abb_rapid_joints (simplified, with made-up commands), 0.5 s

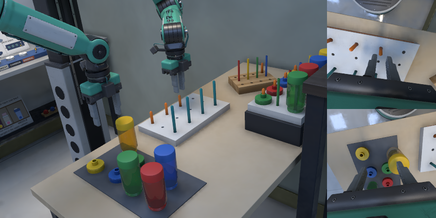R joints 70 51 -120 111 -125 55 -100, 414 -270 154, 1 0 -100, 8 100 0, 70. L joints 14 19 -52 98 22 -91 47, 417 80 100, 1 0 -100, 8 100 0, 22. Torso joints 925. Base. Camera 1153 -837 626, -60 66 -46, 78 62 -11
T_ROB_R: MoveAbsJ [70.1,51.0,-120.2,111.3,-124.5,54.8,-100.1], v10, fine, tool0;
T_ROB_R: g_MoveTo 70.0;
T_ROB_L: MoveAbsJ [14.1,19.1,-51.9,98.0,22.3,-91.1,46.8], v10, fine, tool0;
T_ROB_L: g_MoveTo 21.6;
Set_torso [925.4];
Set_base [0.0,0.0,0.0];

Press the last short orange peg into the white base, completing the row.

T_ROB_L: MoveAbsJ [15.2,27.9,-45.0,103.9,30.0,-93.9,41.4], v300, fine, tool0;
